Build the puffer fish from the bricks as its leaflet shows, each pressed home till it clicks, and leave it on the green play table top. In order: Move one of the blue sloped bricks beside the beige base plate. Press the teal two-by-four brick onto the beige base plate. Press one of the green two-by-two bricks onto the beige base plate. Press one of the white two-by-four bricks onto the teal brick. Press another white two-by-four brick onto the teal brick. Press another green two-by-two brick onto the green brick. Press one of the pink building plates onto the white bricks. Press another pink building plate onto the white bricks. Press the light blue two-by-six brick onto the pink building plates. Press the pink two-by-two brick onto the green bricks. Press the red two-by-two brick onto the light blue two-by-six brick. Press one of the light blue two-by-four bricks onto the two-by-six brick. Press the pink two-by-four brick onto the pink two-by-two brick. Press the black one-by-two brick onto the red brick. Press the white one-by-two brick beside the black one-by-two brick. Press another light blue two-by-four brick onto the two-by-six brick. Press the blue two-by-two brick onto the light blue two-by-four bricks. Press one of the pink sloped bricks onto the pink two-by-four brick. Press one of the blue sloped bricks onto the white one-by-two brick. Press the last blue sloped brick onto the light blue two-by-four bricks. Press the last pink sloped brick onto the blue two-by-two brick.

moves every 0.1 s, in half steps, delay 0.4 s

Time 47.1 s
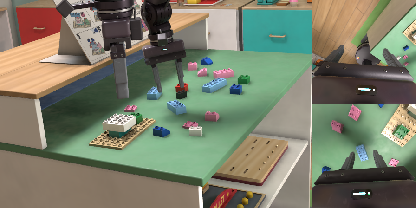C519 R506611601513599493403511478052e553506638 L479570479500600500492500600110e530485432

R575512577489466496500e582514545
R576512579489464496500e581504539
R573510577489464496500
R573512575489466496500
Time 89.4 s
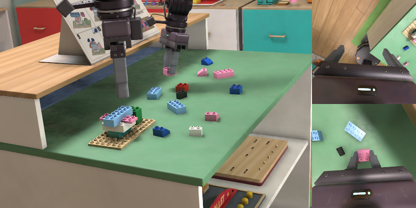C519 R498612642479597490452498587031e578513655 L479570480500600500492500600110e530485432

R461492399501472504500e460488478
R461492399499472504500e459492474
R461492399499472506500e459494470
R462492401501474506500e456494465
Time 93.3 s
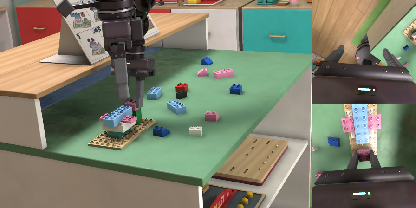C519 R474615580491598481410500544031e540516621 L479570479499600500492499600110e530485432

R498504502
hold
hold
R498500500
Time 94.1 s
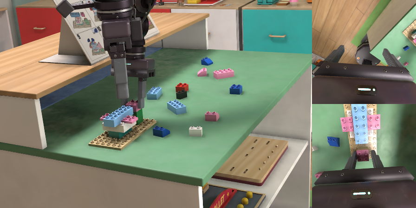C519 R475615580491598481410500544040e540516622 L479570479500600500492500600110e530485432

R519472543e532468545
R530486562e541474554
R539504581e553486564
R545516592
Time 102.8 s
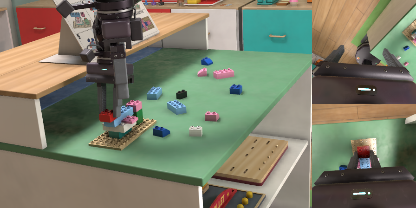C519 R462611554491598482411500545031e531520595 L478570479500600500492500600110e530485432

hold
R496500501
R496492501
R496484503
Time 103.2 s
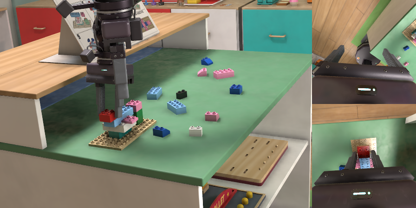C519 R462611554491598482411500545040e531520595 L478570479500600500492500600110e530485432

R502474510500498500500
R509466517502494500512
R521472531504484501500
R536486547506476501500
R549504563508470501500
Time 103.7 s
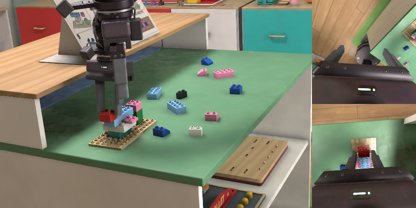C519 R462608554491598482411500545040e531517597 L478570479500600500492499600110e530485432

R559518574510466500500
R563526577510462498500e535474575
R561524575510462498500
R563524575510462498500
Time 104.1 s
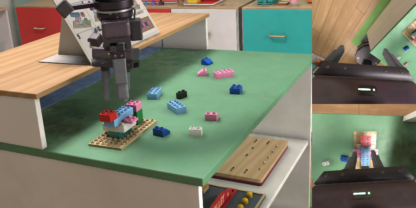C519 R469602562492599485405497532049e535511610 L478570479500600501492499600110e530485432

R563524577510462498500
R563526577510462496500
R561526575510464496500
R553530566508468497500
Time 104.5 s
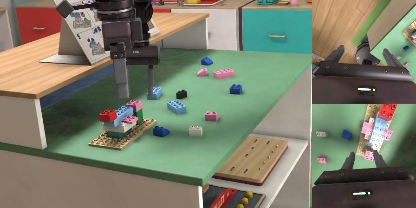C519 R485607581495600492400495500052e542508624 L478570479500600500492499600110e530486432

R544534556506472497500
R531538540504480497500
R518538523504488497500e513518516
R506532511e508520511
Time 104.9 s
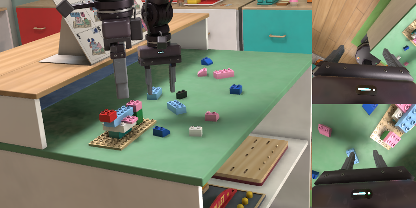C519 R498612595498600497403498475052e550506635 L479570479500600500492500600110e530486432

R499524504
R498514500
hold
hold
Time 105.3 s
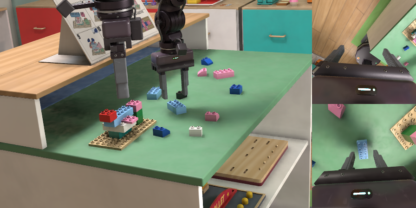C519 R504619603500600500408500462052e553510638 L478569480500600500492500600110e530485432

R498520500
R498536502500498500500
R498534502
R498522500500500500460
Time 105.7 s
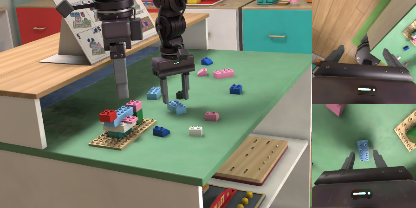C519 R504621603500600500408500462052e552511638 L479570479500600500492500600110e530485432

R500514500500500500460
R498506500500500500460
hold
R496502503500500500460
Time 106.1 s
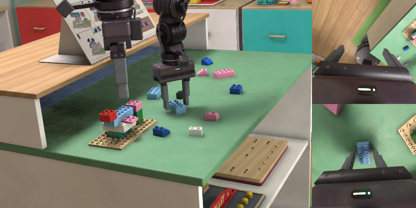C519 R504626603500600500408500461052e551514637 L478570479500600500492500600110e530485432

hold
R498502500
R498494500
R496482501500502500500
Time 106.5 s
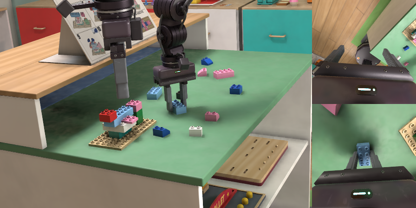C519 R504627603500600500408500461031e551514637 L479570479500600500492500600110e530485432

R491466493498504500500
R485456484498508500500
R471454470498520502500
R456458454498528502500e483480481
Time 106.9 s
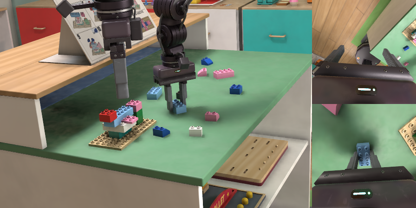C519 R504625603500600500408500462031e552513637 L478570479500600500492500600110e530485432

R442464441499536504500e470486464
R432472430497542507500e464494455
R430478428495546507500
R430476428495546507500
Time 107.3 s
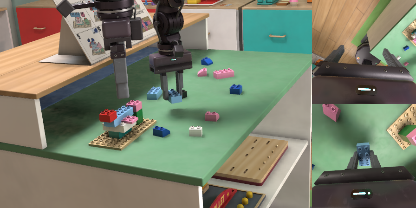C519 R500615598498600499404498472031e550509635 L479570480500600500492500600110e530485432

R432476430495544505500
R432478430493544505500
R437488437493540505500
R447500448495534505500
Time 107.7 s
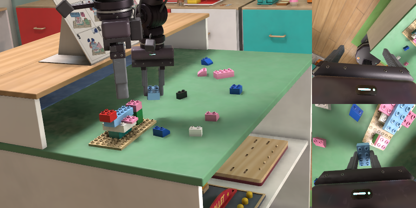C519 R483607580492600498401493509031e541510623 L478570479500600500492500600110e530485432

R462512464497524505500
R476522478496514503500
R487524492
R494522499
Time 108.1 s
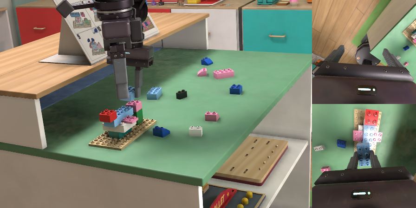C519 R471604567489599496407491537031e534513609 L478570479500600500492500600110e530485432

R498514502500500500500
R496506503
hold
hold
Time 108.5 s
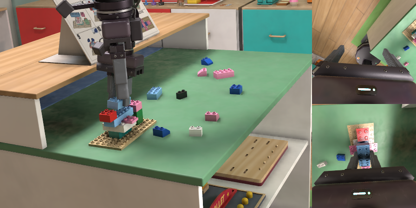C519 R467608563487599495411490545031e533517605 L478570479500600500492500600110e530485432

R498510500
R498514500
R496510499
R493504497
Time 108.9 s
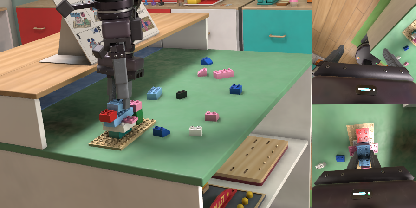C519 R467608563487599495412490546031e533517604 L478570479500600500492500600110e530485432

R494504499502500498500
R494506503501500496500
R494508503503500491500
R494510503504498489500
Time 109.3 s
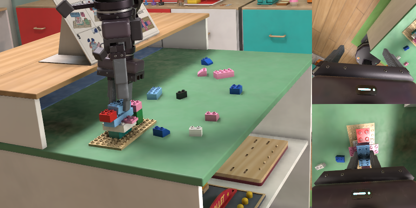C519 R467610562487599495412490546031e533518603 L478570479500600500492500600110e530485432

R496510501506498485500
R496512501506500485500
R496522501502502489500
R496532501
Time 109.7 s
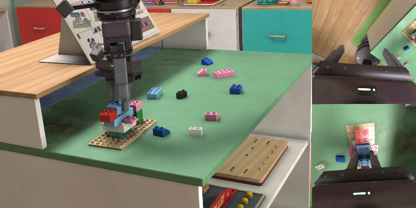C519 R466610562491600497411494545031e531518597 L479570479500600500492500600110e530485432

R496534501
R496532501
hold
hold
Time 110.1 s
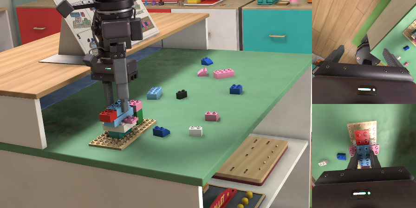C519 R466611562500600500411500545031e531521586 L479570479499600501492499600110e530485432

R496518501500500498510
R496508501500500498509
R496504501
hold
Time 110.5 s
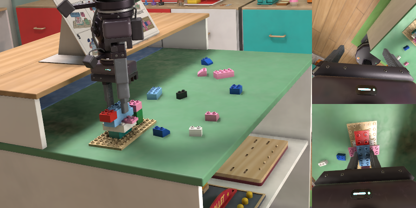C519 R466611562500600500411500545031e531521585 L479570479500600500492499600110e530485432

hold
hold
R494494503
R494482503
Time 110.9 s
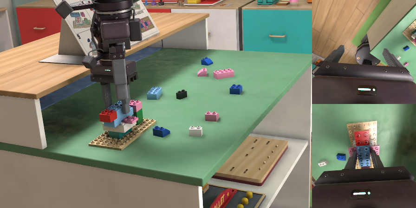C519 R466611562500600500411500545040e531521586 L478570479500600500492500600110e530485432

R497466505
R502452510500502500512e501446542
R512454526500504498500e504438562
R525468543500508498500e513448577
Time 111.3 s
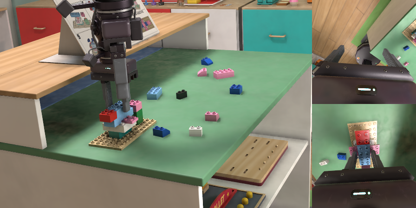C519 R467609562500600500411500545040e530519587 L478570479500600500492499600110e530485432

R539490563501512496500
R549506577501516496500e528474595
R554516584501518496500e536476597
R559516586501516494500e541482593
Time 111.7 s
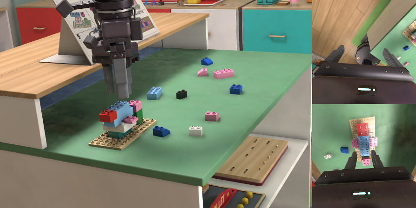C519 R470599568500600501412500548040e532509598 L479570479500600501492499600110e530485432

R559518586501516494500e544490586
R559520588501518494500
R559518586501518496500
R557518586503516495500
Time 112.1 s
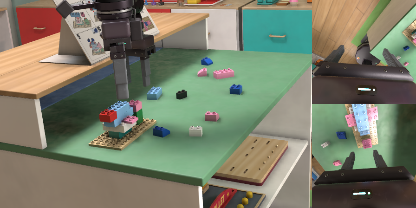C519 R483600586504600501419502559052e538505618 L478570479500600500492500600110e530485432

R557518586503516495500
R559520586503518495500e560496559
R559518588503518495500
R557516586503516495500
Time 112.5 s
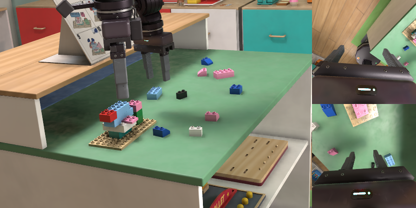C519 R496604605507600502428503569052e549506634 L479570479500600500492500600110e530485432

R559518586503516495500
R557520586503518495500
R556518584503518495500
R559518586503516495500
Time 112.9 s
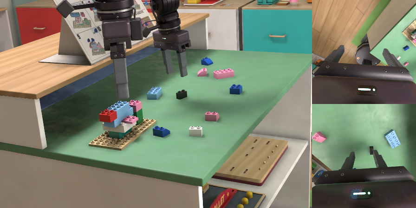C519 R510607624510599503438504578052e562506646 L479570479500600500492500600110e530485432

R559518586503516495500
R559518586503516495500
R557518586505516495500
R556518584505518495500
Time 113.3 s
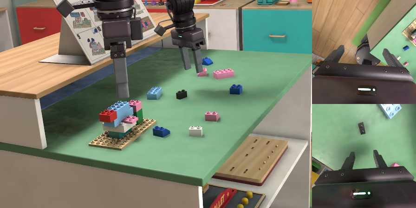C519 R525611646514599504450504587052e575509653 L479570480500600500492500600110e530485432

R556520582506518497500
R553522578506514497500e553504512
R543522564504512497500e538502508
R530522546504510497500e527508506
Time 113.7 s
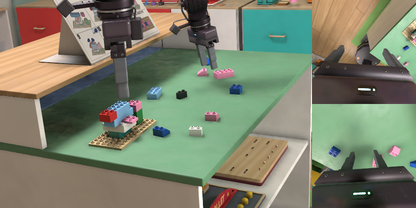C519 R537614662518598505461502592052e587511658 L479570480500600500492500600110e530485432

R516522526e521512507
R504516512
R499510504
hold
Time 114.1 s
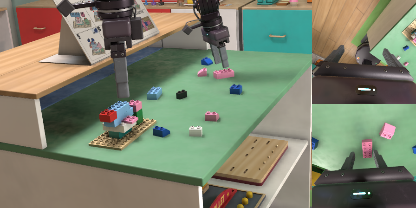C519 R548618677520598506470500595052e592513659 L479570480500600500492500600110e530485432

R498502498
hold
hold
hold
